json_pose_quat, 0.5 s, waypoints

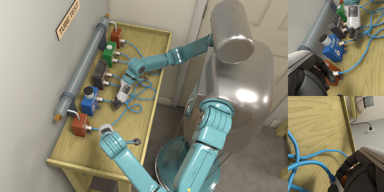R 499 84 57, 53 8 -84, -16 99 -1, 2, tips 19 34 105, 19 58 108, 7 45 63. L 414 342 176, 0 0 -100, -69 72 0, 15, tips 17 -26 107, 17 -69 107, 6 -43 74. Base. Camera 195 726 1108, 14 -56 -81, -95 -31 5
{"right": {"position": [0.499, 0.084, 0.057], "rotation": [0.279, -0.079, 0.957, 0.018], "gripper": 0.002, "thumb": [0.019, 0.034, 0.105], "index": [0.019, 0.058, 0.108], "middle": [0.007, 0.045, 0.063]}, "left": {"position": [0.414, 0.342, 0.176], "rotation": [0.000, -0.372, 0.928, -0.001], "gripper": 0.015, "thumb": [0.017, -0.026, 0.107], "index": [0.017, -0.069, 0.107], "middle": [0.006, -0.043, 0.074]}, "base": [0.000, 0.000, 0.000]}

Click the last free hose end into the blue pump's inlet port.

{"right": {"position": [0.546, 0.139, 0.030], "rotation": [0.279, -0.084, 0.956, 0.023], "gripper": 0.000, "thumb": [0.022, 0.047, 0.099], "index": [0.021, 0.045, 0.100]}, "left": {"position": [0.414, 0.342, 0.177], "rotation": [0.000, -0.372, 0.928, -0.002], "thumb": [0.017, -0.025, 0.107], "index": [0.017, -0.068, 0.107], "middle": [0.006, -0.044, 0.074]}}
